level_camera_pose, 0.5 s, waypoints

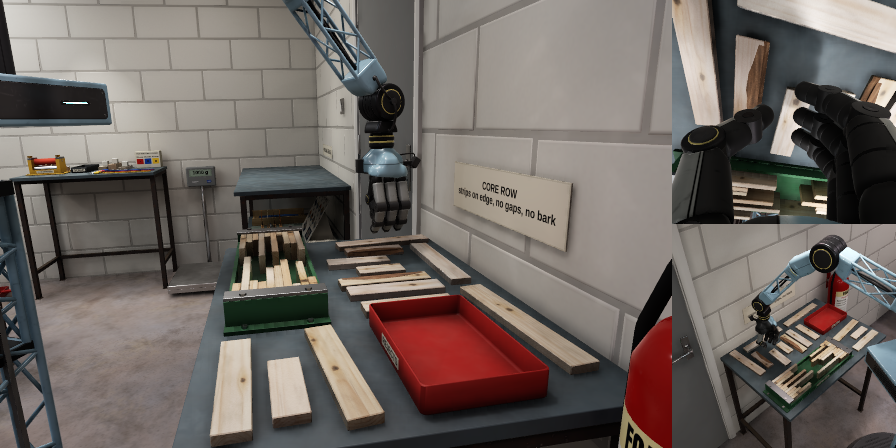R 106 236 1045, 0 100 -2, 33 -2 -94, 21, tips 0 -24 176, 30 20 178, 0 21 178, -30 21 178. Camera 336, -1 22 97, 100 3 0
R527559511500600498533498406021t500500500i500500500m500500500r500500500

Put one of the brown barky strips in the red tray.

R523570523501599489519489402050t500486500i500516500m500515500r500515500
